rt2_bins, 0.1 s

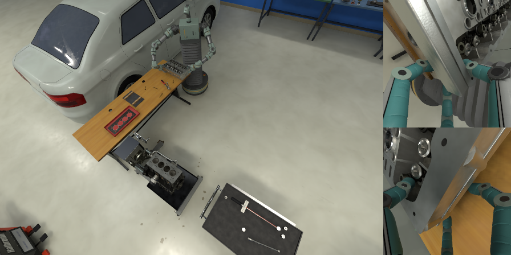R 354 -435 809, -54 40 -74, 56 -49 -67, 89, tips 0 -66 146, 41 24 147, -38 22 146. L 424 -39 827, -40 -61 -68, -37 -57 73, 45, tips 0 34 147, 25 -14 147, -25 -14 147. Base. Camera 2406 183 2515, -49 -8 -87, -2 100 -9

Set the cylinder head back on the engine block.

0 128 128 128 128 128 128 107 128 128 128 127 127 128 129 128 128 128 128 128 128 128 128 181 128 128 128 127 128 128 125 126 128 128 128 128
